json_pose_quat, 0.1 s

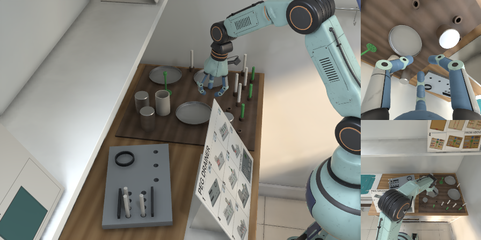R 465 -288 181, 17 0 -99, -14 99 -2, 38, tips 0 -27 146, 23 13 146, -24 14 146. Base. Camera 324 1054 1148, 15 -76 -64, -98 -17 -2
{"arm": {"position": [0.465, -0.288, 0.181], "rotation": [0.083, -0.069, 0.994, -0.005], "gripper": 0.038, "thumb": [0.000, -0.027, 0.146], "index": [0.023, 0.013, 0.146], "middle": [-0.024, 0.014, 0.146]}, "base": [0.000, 0.000, 0.000]}

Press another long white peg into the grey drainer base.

{"arm": {"position": [0.434, -0.334, 0.175], "rotation": [0.065, -0.056, 0.996, -0.006]}}
